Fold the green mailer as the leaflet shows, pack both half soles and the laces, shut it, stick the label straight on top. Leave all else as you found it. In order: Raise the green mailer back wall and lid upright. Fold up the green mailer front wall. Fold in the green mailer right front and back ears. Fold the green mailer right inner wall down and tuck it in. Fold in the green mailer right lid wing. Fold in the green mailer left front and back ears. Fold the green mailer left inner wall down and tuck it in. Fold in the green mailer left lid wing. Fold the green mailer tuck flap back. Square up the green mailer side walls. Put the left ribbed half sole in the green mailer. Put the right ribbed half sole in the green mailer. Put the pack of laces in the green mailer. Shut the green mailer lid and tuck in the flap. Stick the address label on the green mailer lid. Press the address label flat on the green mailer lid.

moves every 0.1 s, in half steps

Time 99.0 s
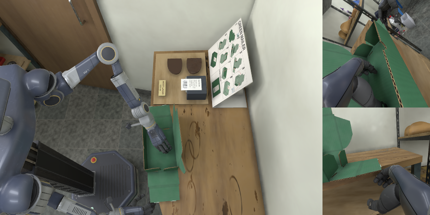C563 R459802274548559564588466465045t515517625i521577626m504578626r487578622l472580609e342763275 L478788340536593505473505596081t510505623i517415626m504404625r488403622l472403606e427686410

R511428493483484504500
R508418501479486504500
R506418515480488502500
R507424529480488502500
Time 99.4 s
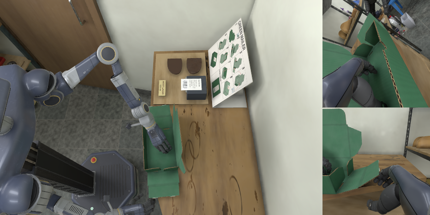C563 R459784274540569560591464480046t515516625i521577626m504578626r487578622l472580609e343764272 L478788340536593505473505596081t510505623i517415626m504404625r488403622l472403606e427686410

R510428541478490500500
R510436553478490498500i501500500
R510446557480490498500
R508470535488494499500i501500499
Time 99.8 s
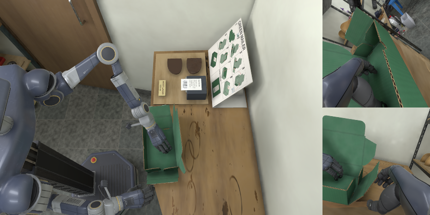C563 R460770285537578551592461493046t515516625i521577626m504578626r487578622l472580609e345765269 L478788340536593505473505596081t510505623i517415626m504404625r488403622l472403606e427686410

R507492509i501501499
R506502501500498500500
hold
hold
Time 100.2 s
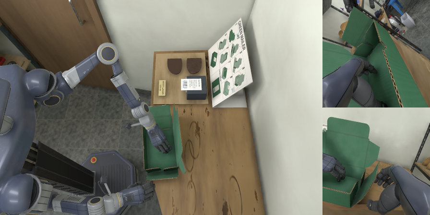C563 R460768286536579550592461495046t515516625i522577625m504578626r487578622l472580609e346766268 L478788340536593505473505596081t510505623i517415626m504404625r488403622l472403606e427686410

R509490525490490497500
R514480552482478496500i500501501
R516482556480470496500
R515490546483468494500i499502501
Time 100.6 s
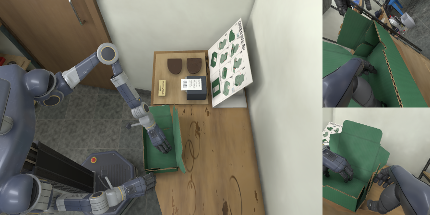C563 R461765295532583546590458513046t515516625i521577625m504578626r487578622l472580609e353768266 L478788340536593505473505596081t510505623i517415626m504404625r488403622l472403606e427686410

R516494534485466494500
R517496524487466495500
R518500516489466495500
R519504510490464495500i501501500
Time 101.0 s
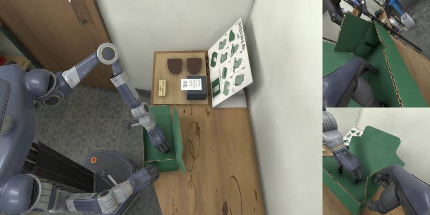C563 R464764301525587544581457540046t515516625i520577626m504578626r487578622l472580609e366771266 L478788340536593505473505596081t510505623i517415626m504404625r488403622l472403606e427686410

R519504506490464497500
R519506506490464497500
R519508506492464495500
R521508506492464495500
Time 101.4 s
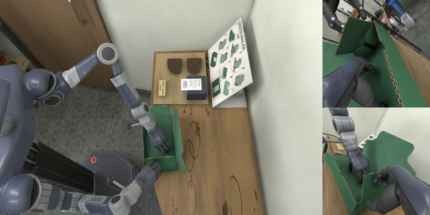C563 R466764302516589543564457564045t515516625i521576625m504578626r487578622l472580609e380771266 L478788340536593505473505596081t510505623i517415626m504404625r488403622l472403606e427686410

R521508506492464495500i501504500
R521510508492464495500
R521510508490464495500
R521512508491466493500i500505501
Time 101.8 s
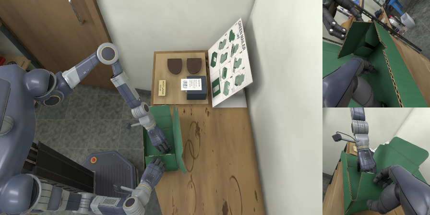C563 R470765304508591541541460582046t515516625i522576625m504578626r487578622l472580609e394769265 L478788340536593505473505596081t510505623i517415626m504404625r488403622l472403606e427686410

R523514509493466493500
R523516509495464493500
R521516508498464496500
R521520508502464496500i499501500
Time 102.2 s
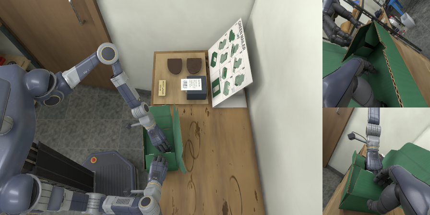C563 R473768306502592539515461591047t515516625i522579626m504578626r487578622l472580609e405765264 L478788340536593505473505596081t510505623i517415626m504404625r488403622l472403606e427686410

R521524506506466499500
R521526506506470503500
R513524505492482501500i500499500
R507522507474494497500t500503500i500496500m500498500r500497500l500497500
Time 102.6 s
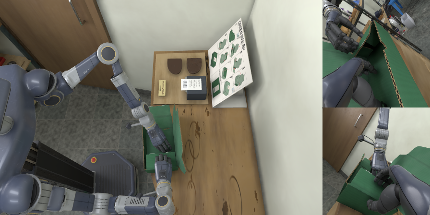C563 R476772308493592539495460592047t515516625i521580626m504577625r487578622l472580609e414761264 L478788340536593505473505596081t510505623i517415626m504404625r488403622l472403606e427686410

R505522507466500494500t500504499i500498499m500499500
R506522505466502494500t501511498i500495499m500497500r500498500
R506518501478504498500t501517497i500492499m500495500
R506512499492502499500t500510498i500495499m499497500r500496500l500496500
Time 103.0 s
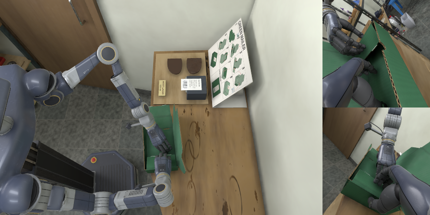C563 R476776308497598519494481598036t516523624i521574625m505576625r487575622l472578609e415760264 L478788340536593505473505596081t510505623i517415626m504404625r488403622l472403606e427686410

Rt500502500i500501500m499498500
hold
R506508501498502502500
R510518499490502501500
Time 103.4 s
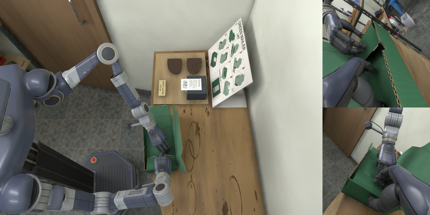C563 R476776308498598518494482598037t516523624i521574625m504576625r487572622l472574609e415760264 L478788340536593505473505596081t510505623i517415626m504404625r488403622l472403606e427686410

R512530497484502498500
R513530495484502498500r500499500
R513526495486502498500
R508532497487498493500t500503500i500497500m500497500l500498500
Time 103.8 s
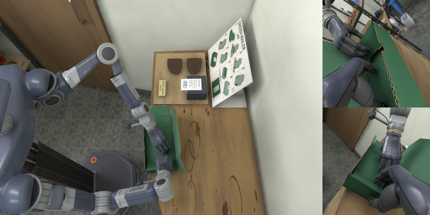C563 R478781307499600506494494600035t516525624i521575625m504575625r487572622l472574609e416760264 L478788340536593505473505596081t510505623i517415626m504404625r488403622l472403606e427686410

R502538500487496489500l500497500
R500528500491498493500t500503500i500497500m500497500
R502512496t500504499i500497500m500497500r500499500l500497500
R503506494t500505499i500497500r500498500
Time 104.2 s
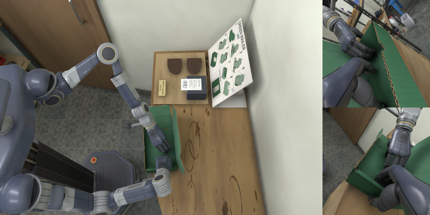C563 R478786307505600499492501600030t516527624i521572625m504572625r487571622l472571609e414761265 L478788340536593505473505596081t510505623i517415626m504404625r488403622l472403606e427686410

R503504492500500502500t500506499i500496500m500497500
R505502490500500504500t500507499i500495500m500496500l500499500
R505502490501500506500t501507499i500494499m500495499r500498499l500498500
R505502492501500510500t501507498i500492498m500494498r500497499l500497500
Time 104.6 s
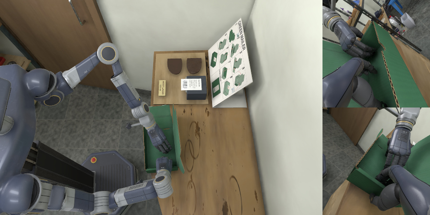C563 R478786306503600500492500600024t516532623i521571626m504571625r487570622l472569609e414761264 L478788340536593505473505596081t510505623i517415626m504404625r488403622l472403606e427686410

R507500491498500514500t501508498i500491498m501492498
R509496491497502524500t501509498i500490498l500498500
R509494491497502532500t501509497
R507496493498500522500t501511497i499489498m500491498
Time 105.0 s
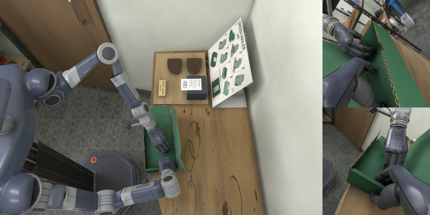C563 R479785306486599498492501600022t516533623i521569625m504570626r487569621l472566609e421756265 L478788341536593505473505596081t510505623i517414626m504404625r488403622l472403606e427686410

Rt501512496i499489497m500490497l500498500
Rt501514496i500488497m500490497
Rt502515495m500489497
Rt502516494i500487496l500497499
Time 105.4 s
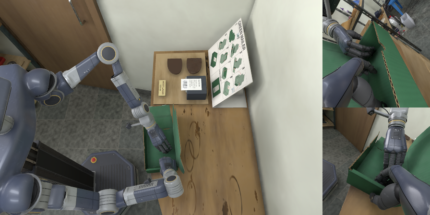C563 R479785306483599498491500600020t516533623i521568625m504569626r487569621l472566610e423755265 L478788340536593505473505596081t510505623i517414626m504404625r488403622l472403606e427686410

Rt502517494m501489496r501497499
Rt502518493i499486496m501489496
Rt502519493m501489496l500499500
Rt502519493i499487497r500498500l500499500
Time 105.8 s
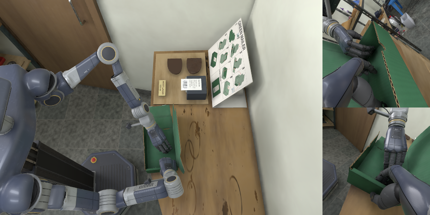C563 R479785305483599498492501600014t516536623i521565624m504566625r488567620l472564609e422755265 L478788340536593505473505596081t510505623i517415626m504404625r488403622l472403606e427686410

Rt503520492i500487496m500490496l500499500
hold
Rt503521491i500486495m500490496r500499500
Ri499488496m501491497r500498500l500499500
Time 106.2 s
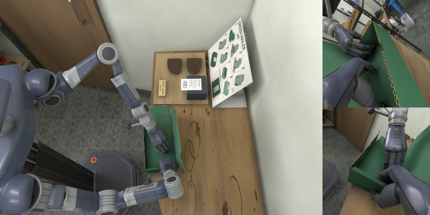C563 R479786304483598498492501600006t516539622i521560624m504561623r488565621l472563609e422755265 L478788340536593505473505596081t510505623i517415626m504404625r488403622l472403606e427686410

hold
Rt503520491i499490497m501496499
Rm500495499r500499500l500499500
Rt504521491r500499500
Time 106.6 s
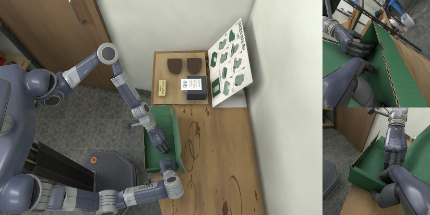C563 R479785304483598498492501600004t515540622i520559624m504559624r488564621l473562609e422755265 L478788340536593505473505596081t510506623i517415626m504404625r488403622l472403606e427686410

Ri500489496m500494498
Rt503519492i500490497r500499500
Rt503514495i500493498m500495499
R502498500500500496500t502511496i500494498m500496499
R504498500502500484500t502509497i500496499m500497499
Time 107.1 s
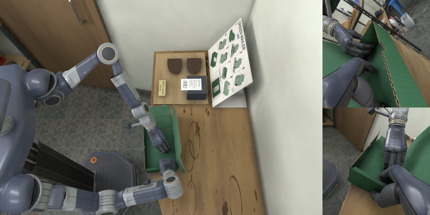C563 R479785304486599498492501600005t516539623i521559624m504559625r488562621l473562609e422755265 L478788340536593505473505596081t510505623i517415626m504404625r488403622l472403606e427686410

R504496500503500472500t502508498i500497499r500501501
R504496500504500464500t501507498
R506496501504500464500t500508498
R506496501502500464500r500499500
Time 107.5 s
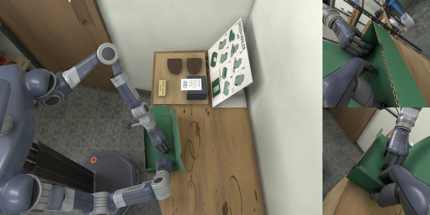C563 R480784305512599500492501600006t518538624i521559624m504559624r488563621l473562609e413761264 L478788340536593505473505596081t510505623i517415626m504404625r488403622l472403606e427686410

R506498501502500464500
R508498501504500464500t498508497i500498500
R508498501504500462500
R508500501504500462500r500499500
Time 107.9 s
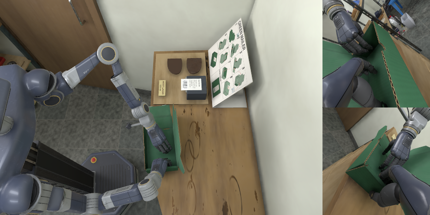C563 R480784305539592502492501600006t518538624i521559625m504559624r488562621l473562609e402767263 L478788340536593505473505596081t510505623i517415626m504404625r488403622l472403606e427686410

R508502501504500464500t497507498
R508502501504500464500
R510502501502500462500t496507498
R510504501502500462500
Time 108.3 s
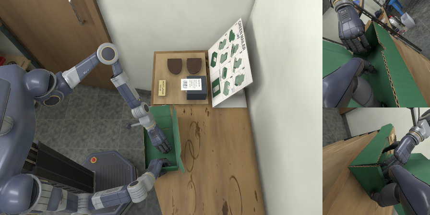C563 R482783305562578504492501600006t517538624i521559625m504559624r488561621l473562609e389770264 L478788340536593505473505596081t510505623i517415626m504404625r488403622l472403606e427686410

R510504501504500464500
R510506501503500468500
R510510501503500472500m500497499
R508520501502502484500i499499499
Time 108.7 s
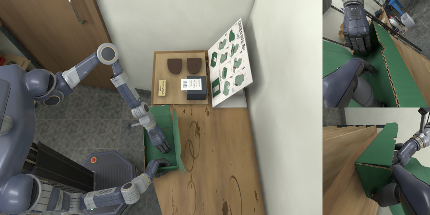C563 R483784305578562506492500600006t516538624i521558625m504558624r488561621l473562609e377771265 L478788340536593505473505596081t510505623i517415626m504404625r488403622l472403606e427686410

R508528501
R508534501t500507498
R508540501t501506498i500499500
R508540499498498500500t502508497i500497499m501498500
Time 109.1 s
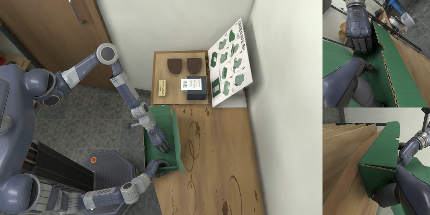C563 R483785305578562505494500600006t513537624i521558624m504558624r488561621l473562609e376771265 L478788341536593505473505596080t510504623i516414626m504404625r488403622l472403606e427687410

hold
hold
Ri500498500
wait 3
R508532499
R508530499t503506499m500499500
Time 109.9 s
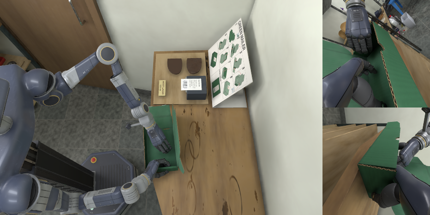C563 R483785305577563505494500600006t512537623i521558625m504558625r488561621l473562609e377771265 L478788341536593505473505596081t510504623i516414626m504404625r488403622l472403606e427687410

R508526499t501502500i500499500
R508520499t500499500i500501500m500501500r500501500l500501500
R508516499t500498500i500502500m500502500r500502500l500502500
R508508499500498496500t500501500i500500499m500500499r500501500l500501500
R508498499500498502500t500500499i500501500m500501500r500501500l500501500
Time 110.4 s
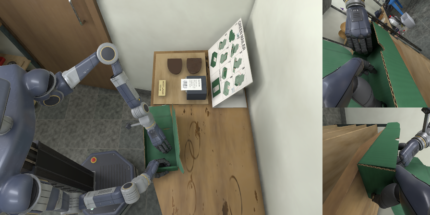C563 R483785305577563505493500600009t512535624i521559624m504560625r488563621l473563609e377772265 L478788341536593505473505596081t510505623i516414626m504404625r488403622l472403606e427687410

R506486497499498510500t500494499i500506500m500506500r500506500l500506500
R504478496500500522500t502490500i500508501m500508501l500507500
R502474496499500532500r500504500
R501474494496500536500
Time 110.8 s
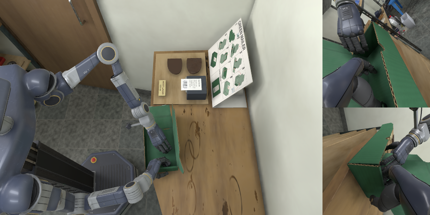C563 R482781305566575505492500600024t514527624i521566625m504567625r488568621l473569609e386771264 L478788341536593505473505596081t510505623i516414626m504404625r488403622l472403606e427686410

R501476494496500536500t501497501i500503500m500503500r500502500l500503500
R501478494498500536500
R501476492498502536500
R499476490498504536500
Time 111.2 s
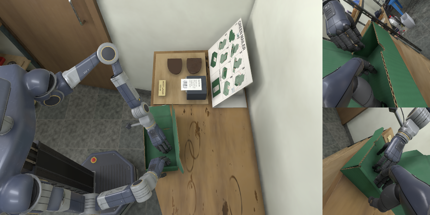C563 R480775303544590502493501600030t514524625i521569625m504569625r488570621l473572609e401767263 L478788340536593505473505596081t510505623i516414626m504404625r488403622l472403606e427686410

R497476490500506536500t501497500i500503500m500503500r500503500l500503500
R497478490500510534500
R497478488500514534500
R497480488501516532500
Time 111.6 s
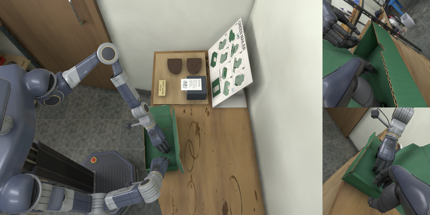C563 R478770301518598500500500600035t515522625i521572625m504572625r488573621l473575609e412762263 L478788340536593505473505596081t510505623i516414626m504404625r488403622l472403606e427686410

R497484488501518532500
R496486485503520530500
R498486486503518528500
R499492492500510518500
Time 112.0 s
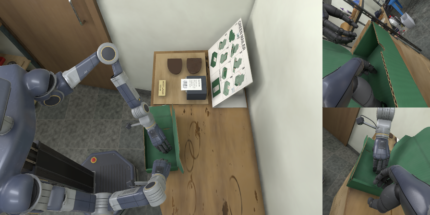C563 R475766298495600501515500599036t515521625i521572625m504572625r488573621l473575609e417759263 L478788340536593505473505596081t510505623i516414626m504404625r488403622l472403606e427686410

R502500496499504506500
hold
hold
R505498494500516502500
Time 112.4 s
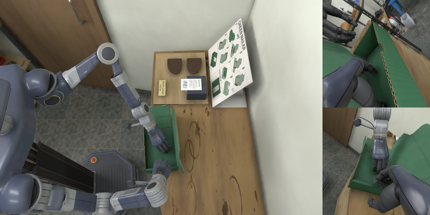C563 R475765298493600500516501599036t515521625i521572625m504572625r488573621l473575609e418758263 L478788340536593505473505596081t510505623i516415626m504404625r488403622l472403606e427686410

R505492489500532504500t500498500i500502500m500502500r500501500l500502500
R507490487501536506500
R507492487503536506500r500501500
R508492485503536506500
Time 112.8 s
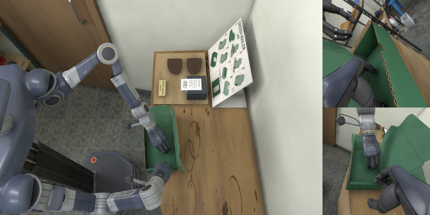C563 R475763296490599504541501591039t515520625i521574625m504574625r488574621l473577609e415760263 L478788340536593505473505596081t510505623i516415626m504404625r488403622l472403606e427686410

R508492483503536506500t500498500i500502500m500502500r500502500l500501500
R508492483503534506500
R508492483505534507500
R510492483505536507500
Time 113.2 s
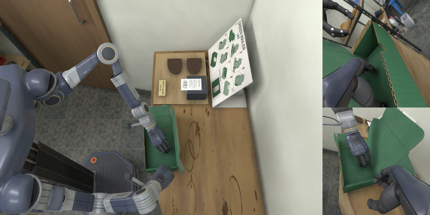C563 R476760292487599511565501576042t515518625i521576625m504576625r488576621l473577609e413761264 L478788340536593505473505596081t510505623i516415626m504404625r488403622l472403606e427686410

R510494481505536507500t500498500i500502500m500501500r500502500l499502500
R512494479506534505500
R514492479508534505500m500501500
R517494478508536505500l500501500
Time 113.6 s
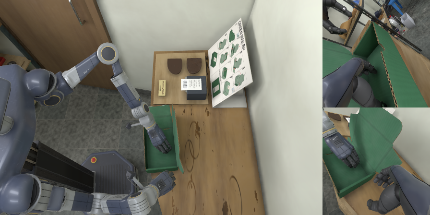C563 R478758289487597519583500556045t515517625i521577625m504577625r488577621l472579609e411762264 L478788340536593505473505596081t510505623i516415626m504404625r488403622l472403606e427686410

R521496478508536505500
R524494479508534505500
R529494477510534505500t500498500i500502500m500502500r500502500l500502500
R535496478512534503500
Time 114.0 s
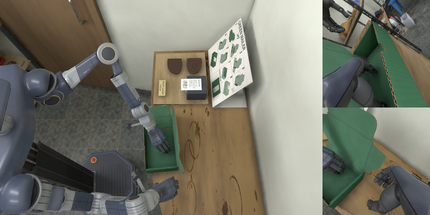C563 R483756284490595529595500531046t515516625i521578625m504578625r488578621l472580609e411762264 L478788340536593505473505596081t510505623i516415626m504404625r488403622l472403606e427686410

R540498480512532503500m500502500r500502500
R554498484516528504500
R569496491520522502500t500498500i500502500m500502500r500502500l500502500
R586498501518514502500r500502500
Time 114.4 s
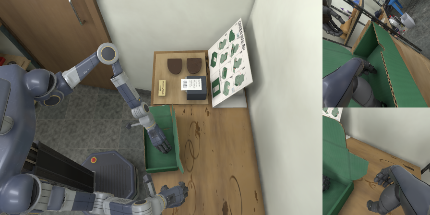C563 R494754282495591542599501510050t515514625i521580625m504580626r488580621l472582609e415760265 L478788340536593505473505596081t510505623i516415626m504404625r488403622l472403606e427686410

R597502513516506502500t500496500i500503500m500503500r500503500l500503500
R591502518516502500500i500503500m500503500r500503500
R574502520514500500500l500502500
R550504524514498502500
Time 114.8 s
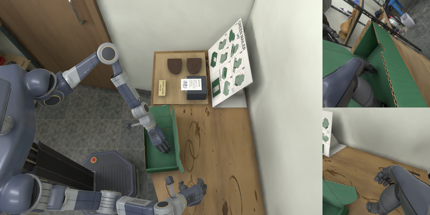C563 R513754286495585553600501508057t515511625i521583625m504583625r488583621l472585609e425752266 L478788340536593505473505596081t510505623i516415626m504404625r488403622l472403606e427686410

R529506531518494502500
R515506548522488502500
R508506559526486503500
R505506545522496500500
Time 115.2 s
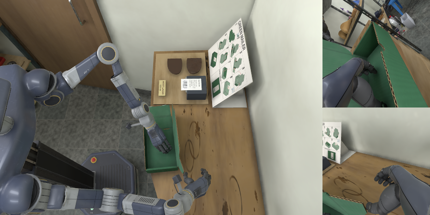C563 R516754296488575565599501516058t515511625i521583625m504583625r488584621l472586609e428750268 L478788340536593505473505596081t510505623i516415626m504404625r488403622l472403606e427686410

R500506520514508500500
R490504495506522499500
R484504480502530500500
R474504477500524500500
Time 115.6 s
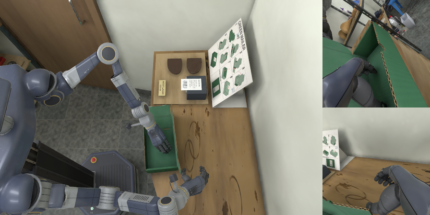C563 R514754297499570571600500502058t515511625i521583625m504583625r488584621l472586609e421756270 L478788340536593505473505596081t510505623i516415626m504404625r488403622l472403606e427686410

R464504482500514502500
R449506490500506502500
R442506498
R464504500t501498500
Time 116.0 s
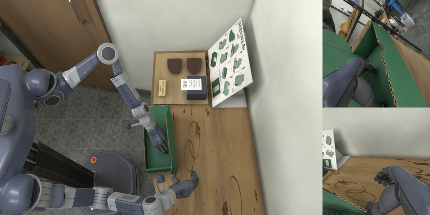C563 R503755295504571571600500494056t515512625i521583625m504583625r488584621l472586609e411762270 L478788340536593505473505596081t510505623i516415626m504404625r488403622l472403606e427686410

R490504499
R502504500t501497499
hold
R502502502t501496500
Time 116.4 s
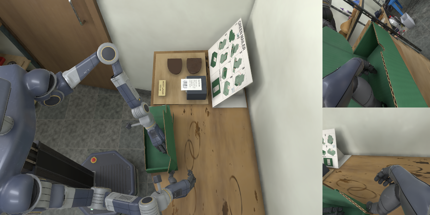C563 R501755295503571571600500495056t515512624i521583625m504583625r488584621l472586609e410763270 L478788340536593505473505596081t510505623i516415626m504404625r488403622l472403606e427686410

R484502514
R466504531t500499500r500498500l500498500
R469502547t501505500i500497500m500499500
R482498558t502510499i500494500m500497499r500494500l500494500
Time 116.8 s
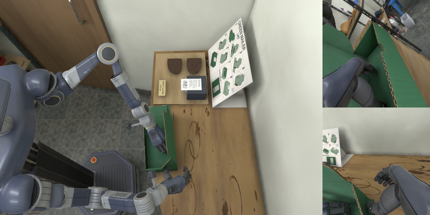C563 R496755301503571571600500495054t513514624i521583625m504583625r488582621l473584609e406765272 L478788340536593505473505596081t510505623i516415626m504404625r488403622l472403606e427686410

R492498553t503518498i500489499m500494499
R497502544t503519497i500489499m500492499r500494500l500494500
R502504536t504522495i500487498m500491499r500495500l500496500
R506504533t503514497i500490499m500492499r500493500l500493500
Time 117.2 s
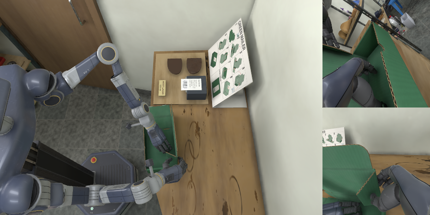C563 R494754311503571571600500495022t514535621i521570624m504575624r488575621l473577609e404765273 L478788340536593505473505596081t510505623i516415626m504404625r488403622l472403606e427686410

R509504527500502500500i500492499m500493500r500493500l500494500
R508502523i500493499m500496500
R508502521t503508498i500490498m500493500r500494500l500494500
R508502519t503510497i500490498m500494499r500494500l500494500
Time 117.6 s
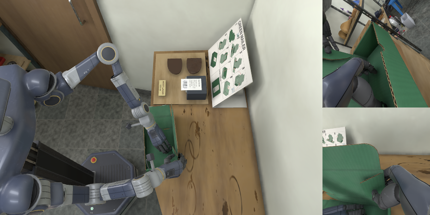C563 R495754315504571571600500494008t515543619i521563624m504567624r488568621l473571609e405765275 L478788340536593505473505596081t510505623i516415626m504404625r488403622l472403606e427686410

R508502515t502510497i500490498m500494499l500494500
R509502513t503511496i499490497m500495499r500495499l500495500
Ri499489497m500495499
Rm500495499l500497500
